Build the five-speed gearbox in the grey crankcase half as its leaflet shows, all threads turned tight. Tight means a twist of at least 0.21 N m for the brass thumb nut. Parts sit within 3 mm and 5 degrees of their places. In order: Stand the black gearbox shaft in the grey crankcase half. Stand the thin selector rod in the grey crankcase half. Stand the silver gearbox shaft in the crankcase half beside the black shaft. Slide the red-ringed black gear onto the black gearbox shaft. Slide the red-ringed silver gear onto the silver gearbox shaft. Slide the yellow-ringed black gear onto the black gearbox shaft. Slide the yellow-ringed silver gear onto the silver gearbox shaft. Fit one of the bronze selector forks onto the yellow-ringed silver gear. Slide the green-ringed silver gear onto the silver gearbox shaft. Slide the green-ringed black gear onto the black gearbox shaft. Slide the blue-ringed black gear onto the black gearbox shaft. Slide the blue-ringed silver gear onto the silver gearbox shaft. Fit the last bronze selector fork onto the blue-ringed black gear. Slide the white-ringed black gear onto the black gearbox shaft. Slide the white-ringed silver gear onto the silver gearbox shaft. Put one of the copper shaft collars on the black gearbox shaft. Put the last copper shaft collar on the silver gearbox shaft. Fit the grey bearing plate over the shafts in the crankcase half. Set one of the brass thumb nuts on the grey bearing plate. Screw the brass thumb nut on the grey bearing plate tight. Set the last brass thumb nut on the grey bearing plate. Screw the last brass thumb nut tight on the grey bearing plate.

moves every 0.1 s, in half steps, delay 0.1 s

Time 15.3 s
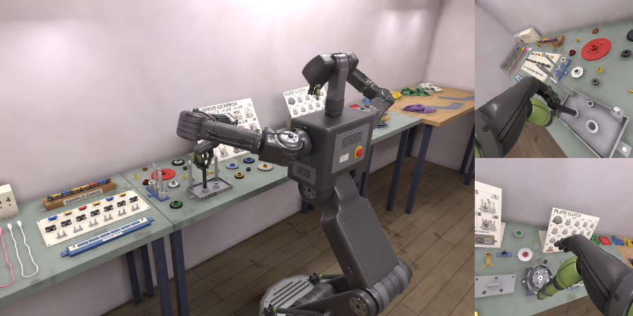C524 R600607692483598498485500599096t515488623i521606624m504606625r487607622l472604602e671601642 L463654576499600497599501515008t514466624i524443625m505443625r490458556l478458551e462585512

L500510498
L500506498
hold
hold
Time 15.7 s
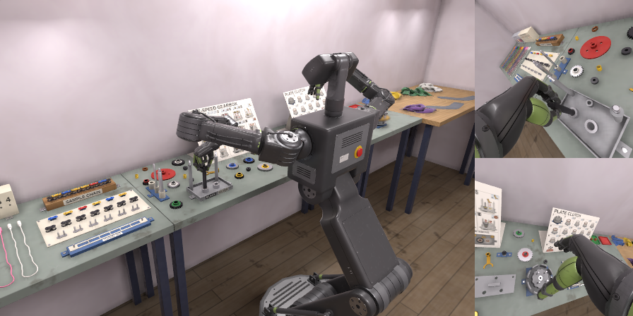C524 R600607692483598497485500599096t515488623i521606624m504606625r487607622l472604602e671601642 L463657576499600497599501514008t514466624i524443625m505443625r490458556l478458551e461586513

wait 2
Lt500490497i499506498m500505497
Lt501500500i500501500m500501500
Lt500502500i500498500m500498500
Lt500504500i500496500m500496500
Lt500510500i500488500m500488500r500501502l500501501
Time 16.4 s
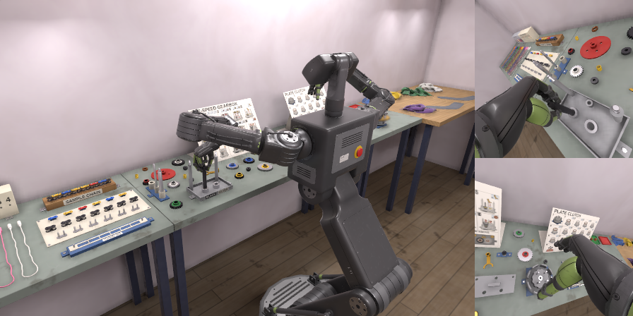C524 R600607692483598498485500599096t515488623i521606624m504606625r487607622l472604602e671601642 L463657576499600497599501514010t515467624i524443625m505442625r490458556l478458551e461586513

Lt500511500i500486500m500487500r501503503l501502505
Lt500506500i500491500m501491500r500502506l500501504
Lm501497500r500501504l501502504
Lr500500503l500501504
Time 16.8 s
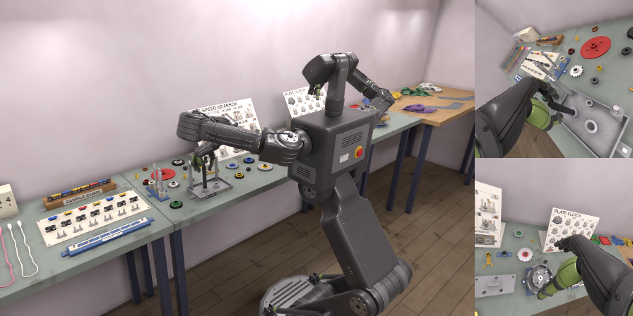C524 R600607692483598498485500599096t515488623i521606624m504606625r487607622l472604602e671601642 L463657576499600497599501514034t514478624i524429625m506429625r490460559l478460554e461586513

Lr500500502l501501504
Lr500500502
Lr500500502
Lr500500502l500500501
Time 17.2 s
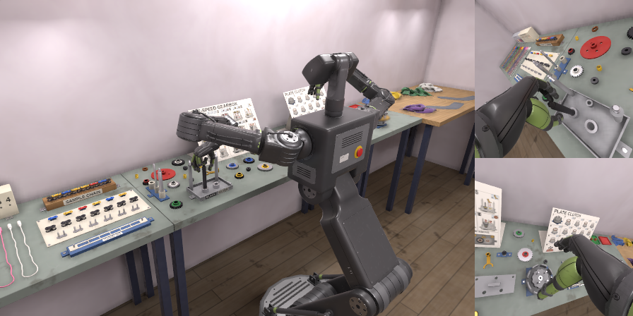C524 R600607692483598498485500599096t515488623i521606624m504606625r487607622l472604602e671601642 L463657576499600497599501514033t514477624i524429625m506429625r490460564l479461559e461586513

Lr500500502
hold
L502494496
L502478496
L500458498
L500440498e508472492
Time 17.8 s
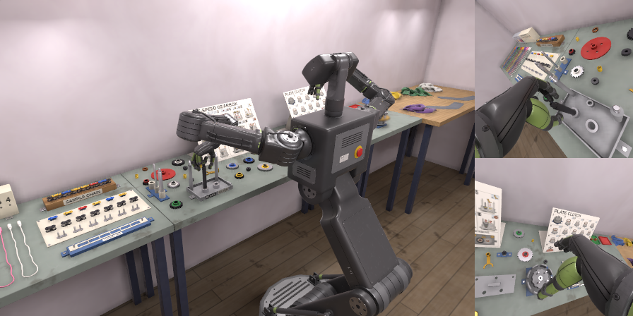C524 R600607692483598497485500599096t515488623i521606624m504606625r487607622l472604602e671601642 L463655576499600497599501514033t514477624i524429625m506429625r490460566l478461559e461586512

L492434496e509470488
L464438496500498500500
L434452495500496500500t501499500m500501500
L412470496502496500500t501494499i499503499m500503499r500500499l500500499
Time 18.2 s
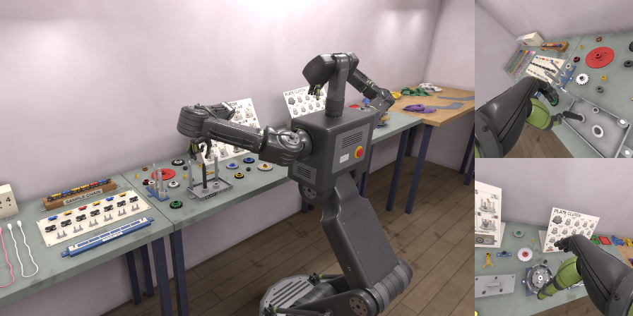C524 R600607692482598497485500599096t515488623i521606624m504606625r487607622l472604602e671601642 L458641576499600497599501516033t514477624i524429625m506429625r490460566l478461559e463581509

L402484494t501499500i500501500m500501500r500500501l501500500
L400492494502498500500t500494499i499503500m500503499r500500499l501500499
L400494494502496500500t500501500i500499500m500500501r500500501l500500501e500502492
L400498494t500502500m500499500
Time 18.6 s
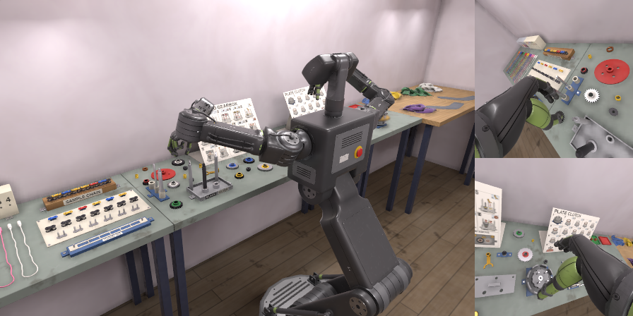C524 R600607692483598498485500599096t515488623i521606624m504606625r487607622l472604602e671601642 L437638576500600498598500518026t515473624i523431625m506432625r490460565l479461559e462583504

L402500496502498502500
L408506496502498502500t500502501i500500501m500499500
L418510496502496502500
L440516497
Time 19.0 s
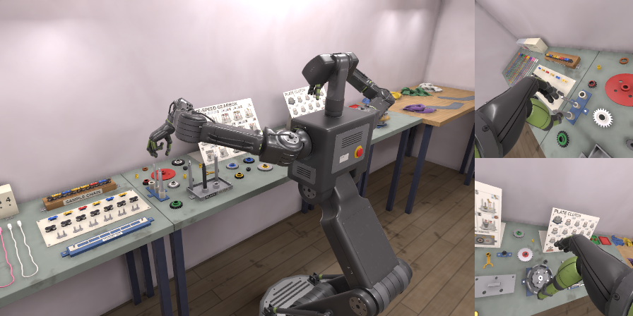C524 R600607692483598498485500599096t515488623i521606624m504606625r487607622l472604602e671601642 L416639575501600499598500520031t515476624i523430625m506430625r490460566l478461560e462584505

L462518498502498502500
L484510499
hold
hold
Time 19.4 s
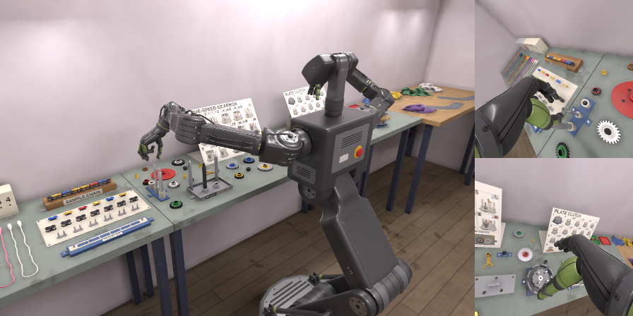C524 R600607692483598498485500599096t515488623i521606624m504606625r487607622l472604602e671601642 L409642575500600500598500521030t515476625i523431626m506430625r490460566l478461560e461586507

hold
hold
L504512502
L508526504
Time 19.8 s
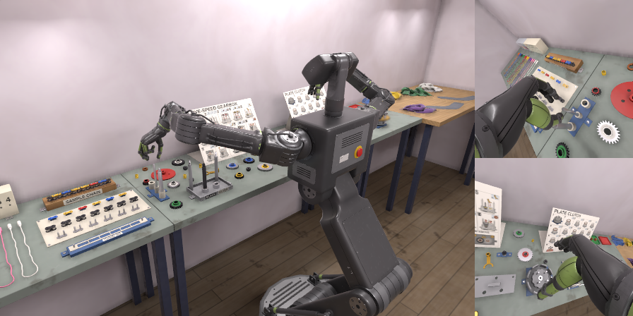C524 R600607692483598498485500599096t515488623i521606624m504606625r487607622l472604602e671601642 L409642575500600500598500521030t515476625i523431626m506430625r490460566l478461560e461586507

L508532502
L504530498e498504506
L500530498
L500528498
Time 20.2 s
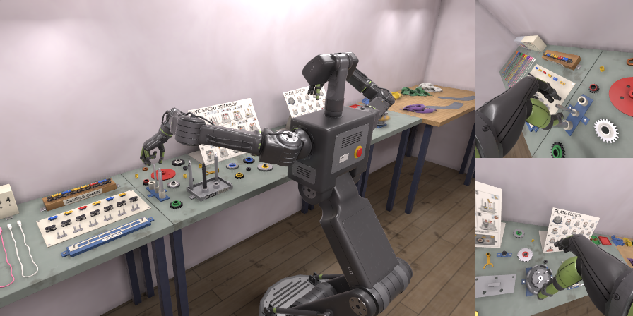C524 R600607692483598498485500599096t515488623i521606624m504606625r487607622l472604602e671601642 L410649576500600500598500521030t515476625i523431626m506430625r490460566l478461560e461588508

L502530498
L502526498
L500514498
L500502498
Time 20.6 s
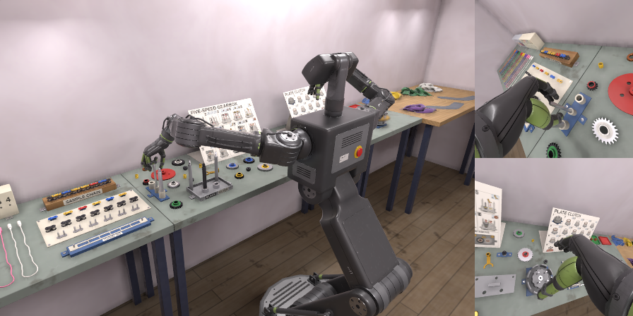C524 R600607692483598498485500599096t515488623i521606624m504606625r487607622l472604602e671601642 L410655576500600500598500521030t515476625i523431626m506430625r490460566l478461560e460590509

hold
L502498498
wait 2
Lt500494500i500506500m500505500
hold
Lt500494500i500507500m500505500
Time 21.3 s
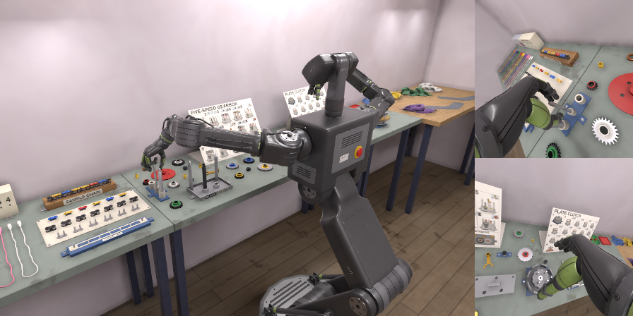C524 R600607692483598498485500599096t515488623i521606624m504606625r487607622l472604602e671601642 L410655576500600500598500521030t515475625i523431626m506430625r490460566l478461560e460591509

Lt500495500i500507500m500505500
Lt500495500i500507500m500505500
Lt500495500i500507500m500505500
Lt500495500i500507499m500505500
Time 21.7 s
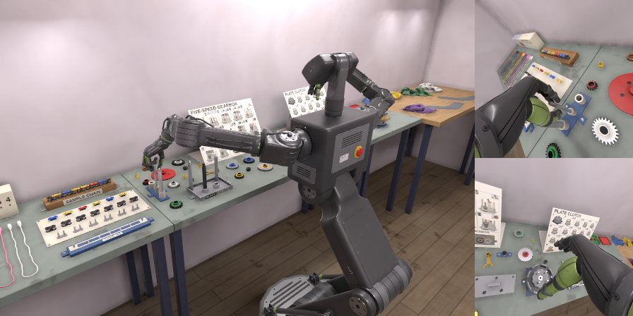C524 R600607692483598498485500599096t515488623i521606624m504606625r487607622l472604602e671601642 L410655576500600500598500521013t515467625i523441626m506438625r490460566l478461560e460591509

Lt500495500i500507499m500505500
Lt500495500m500505500
Lt500499500i500502500m500501500
Lt500495498i500501499m500502498r500500499l501500499
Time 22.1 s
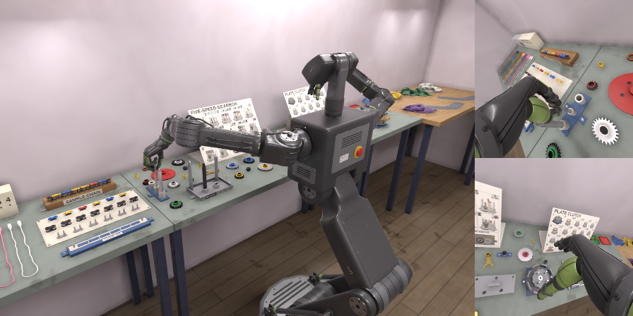C524 R600607692483598498485500599096t515488623i521606624m504606625r487607622l472604602e671601642 L410655576500600500598500521003t515463625i524448625m506443626r490460566l478461560e460591509

Lt500490496i499502498m500504497r500500497l501500497
Li499503498
Li499503499m499506498r500500497
Lr500500497l501499497
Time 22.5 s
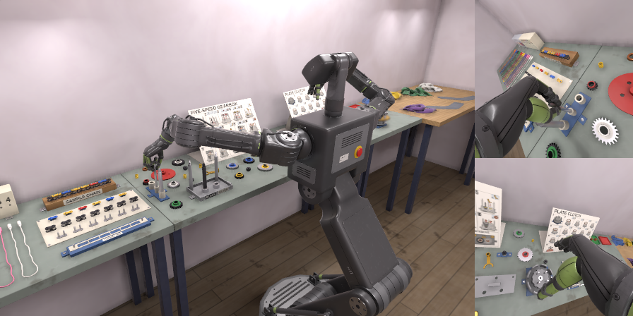C524 R600607692483598498485500599096t515488623i521606624m504606625r487607622l472604602e671601642 L410655576500600500598500521000t516461624i523449624m507443625r490460564l479461558e460591509

hold
L502492498r500500497
L502482498m500506497r500500497l500500498
L500468498
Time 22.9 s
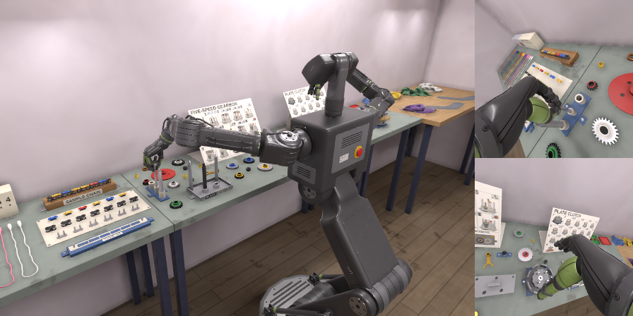C524 R600607692483598498485500599096t515488623i521606624m504606625r487607622l472604602e671601642 L410655576500600500598500521000t516460624i523450624m506443625r490460561l479460555e460591509

L500456498r500499497l500500498
L502448498
L502446498
L502448498i500501500r499499499l500499499e506476500
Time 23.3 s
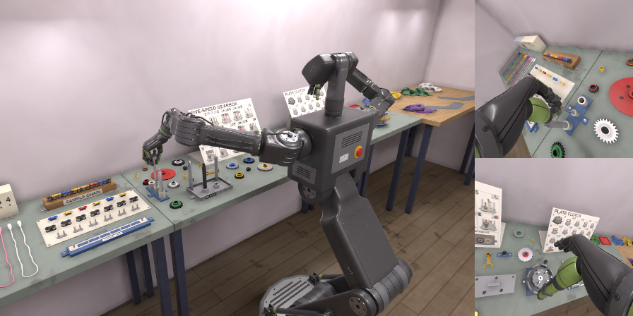C524 R600607692483598498485500599096t515488623i521606624m504606625r487607622l472604602e671601642 L410647576500600500598500521000t516461624i523450624m506443625r490460558l479460553e461588508

L502456498
L500468498
L500484498r500498499l500499499
hold
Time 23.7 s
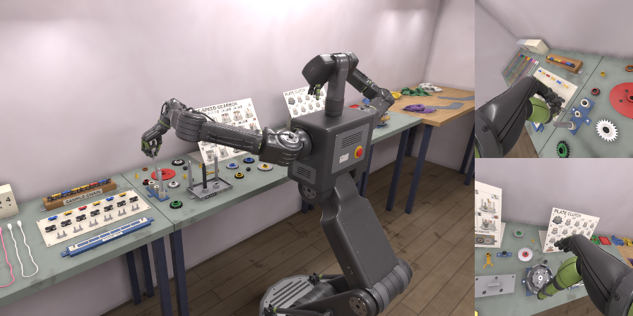C524 R600607692483598498485500599096t515488623i521606624m504606625r487607622l472604602e671601642 L410638576500600500598500521000t516460624i524450625m506443625r490459557l478459552e462584508

hold
hold
hold
L498490510500508500500
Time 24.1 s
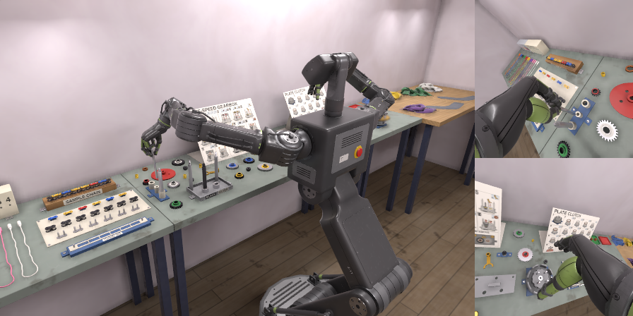C524 R600607692483598498485500599096t515488623i521606624m504606625r487607622l472604602e671601642 L410638576500600500598500521000t516460624i524450625m506443625r490457556l478458551e462584508

L497480526500518500500
L506474554500526502500
L521476577500532502500
L553480576500532502500
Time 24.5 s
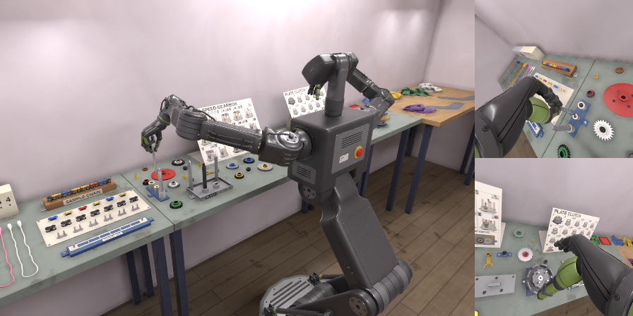C524 R600607692483598498485500599096t515488623i521606624m504606625r487607622l472604602e671601642 L410635582500600500600500510000t516460624i524450625m506443625r490457556l478458551e462583511

L583486558502528502500t498493498m500507497e506482510
L602490534502524502500
L609494513502522502500
L610498497502520502500
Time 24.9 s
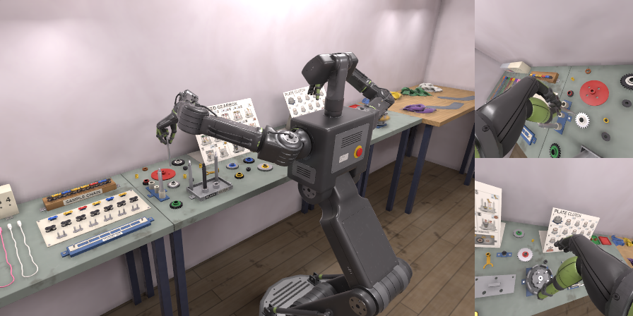C524 R600607692483598497485500599096t515488623i521606624m504606625r487607622l472604602e671601642 L423632595498600500600502490000t516461624i524450625m506443625r490457556l478458551e463580514

L610502489500518500500
L605504483500518500500e503490480
L597508480500518500500
L577510479500518498500
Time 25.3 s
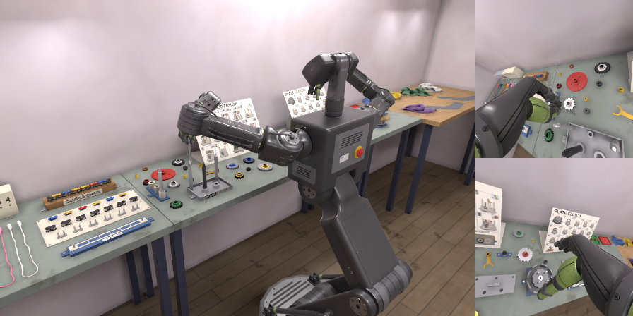C524 R600607692483598498485500599096t515488623i521606624m504606625r487607622l472604602e671601642 L447632594497600502597503476000t515461624i523450625m506443625r490457556l478458551e463579510

L551512484500516498500
L524508489500510500500
hold
L500500498500502498500
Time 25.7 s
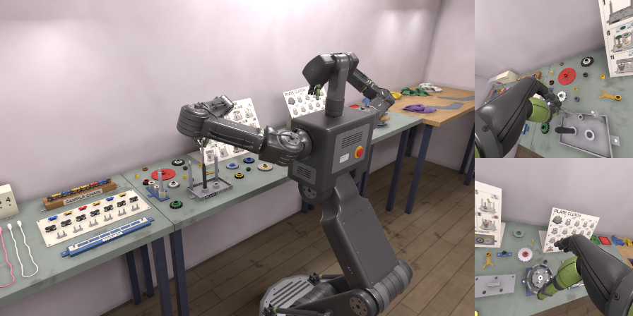C524 R600607692483598497485500599096t515488623i521606624m504606625r487607622l472604602e671601642 L461635591497600502593504463000t515461624i523450625m506443625r490457556l478458551e463579507

hold
hold
hold
L500518498
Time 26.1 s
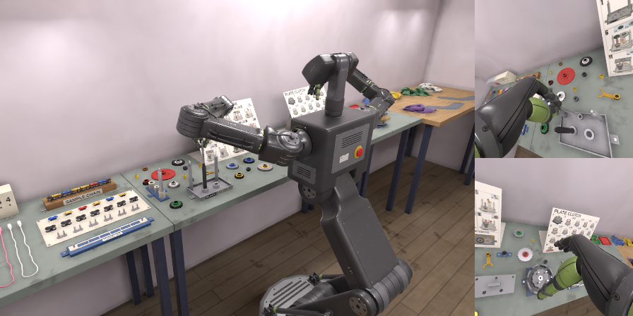C524 R600607692483598497485500599096t515488623i521606624m504606625r487607622l472604602e671601642 L461635591498600502593503462000t515461624i523450625m506443625r490457556l478458551e463580506

L500540498
L500554498
L498554498500500502500e494518510
L500546498e497512512
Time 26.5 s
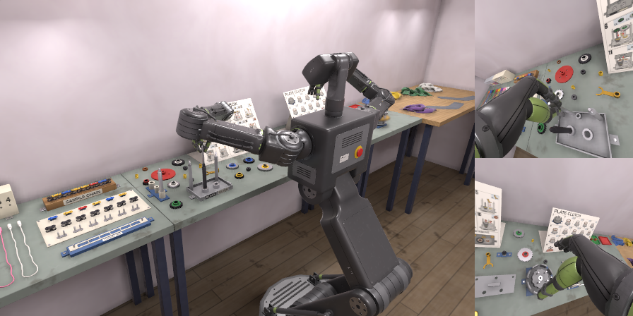C524 R600607692483598498485500599096t515488623i521606624m504606625r487607622l472604602e671601642 L461643591498600502593503463000t515461624i523450625m506443625r490457556l478458551e462583507

L502534498e499510512
L502524498
L500518498
L500508498
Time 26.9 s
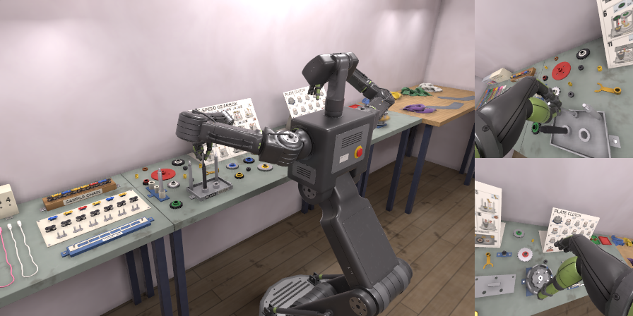C524 R600607692483598497485500599096t515488623i521606624m504606625r487607622l472604602e671601642 L461651591497600502593504463000t515461624i523450625m506443625r490457556l478458551e461585509

L500502498
hold
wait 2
L500504498
L500510498
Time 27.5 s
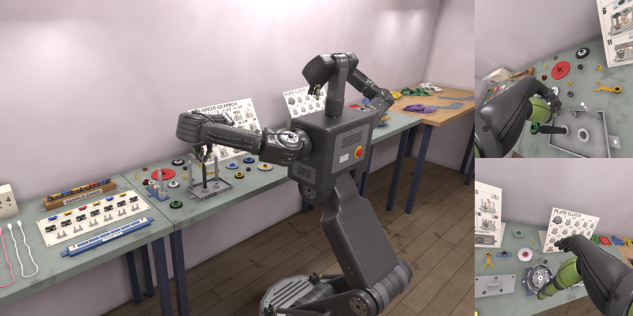C524 R600607692483598498485500599096t515488623i521606624m504606625r487607622l472604602e671601642 L461653591497600502593504463000t515461624i523450625m506443625r490457556l478458551e461586510

L500512498
L500510498
L500506496
hold
